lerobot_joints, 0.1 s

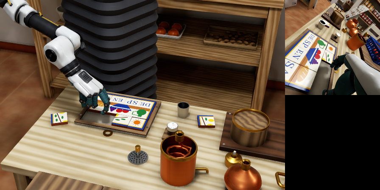R joints -31 45 111 43 -37 -7, 303 -374 820, 0 0 -100, 94 33 0, 62, tips 15 8 125, 24 85 125, 7 86 125, -10 40 66, -21 39 60. Torso joints 449. Base. Camera 1172 -1010 1579, -59 59 -56, 71 71 0
{"j1.pos": -31.1, "j2.pos": 45.0, "j3.pos": 110.7, "j4.pos": 42.9, "j5.pos": -37.5, "j6.pos": -6.7, "grip.pos": 65, "thumb_x.pos": 15.2, "thumb_y.pos": 8.1, "thumb_z.pos": 124.8, "index_x.pos": 23.7, "index_y.pos": 85.3, "index_z.pos": 124.9, "middle_x.pos": 6.7, "middle_y.pos": 85.8, "middle_z.pos": 124.9, "ring_x.pos": -9.7, "ring_y.pos": 39.9, "ring_z.pos": 65.9, "little_x.pos": -21.4, "little_y.pos": 38.9, "little_z.pos": 59.6, "t1.pos": 448.7, "forward.pos": 0.0, "left.pos": 0.0, "turn_left.pos": 0.0}

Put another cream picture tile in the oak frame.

{"j1.pos": -35.7, "j2.pos": 45.2, "j3.pos": 111.1, "j4.pos": 30.5, "j5.pos": -33.5, "j6.pos": 11.0, "grip.pos": 65, "thumb_x.pos": 15.3, "thumb_y.pos": 8.2, "thumb_z.pos": 124.8, "index_x.pos": 23.9, "index_y.pos": 84.8, "index_z.pos": 125.1, "middle_x.pos": 6.6, "middle_y.pos": 85.1, "middle_z.pos": 125.1, "ring_x.pos": -9.7, "ring_y.pos": 40.4, "ring_z.pos": 65.9, "little_x.pos": -21.2, "little_y.pos": 39.3, "little_z.pos": 59.7, "t1.pos": 448.7, "forward.pos": 0.3, "left.pos": 0.1, "turn_left.pos": 0.0}
